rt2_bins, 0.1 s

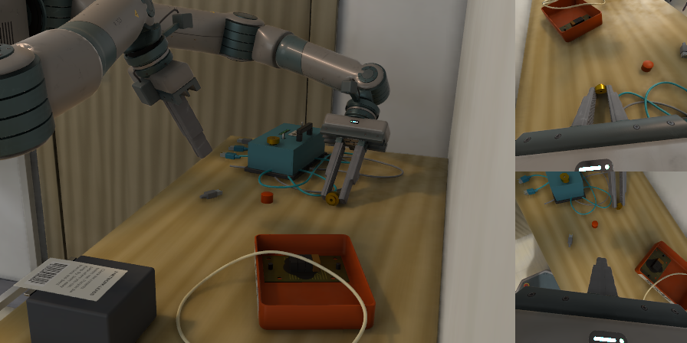R 510 65 145, 29 38 -88, 84 -55 4, 0. L 698 262 18, -8 -70 -71, -99 11 0, 25. Base. Camera 944 -843 466, -32 88 -34, 94 35 2

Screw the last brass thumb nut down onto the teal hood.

0 128 128 128 128 128 128 255 128 128 131 128 128 128 217 128 128 128
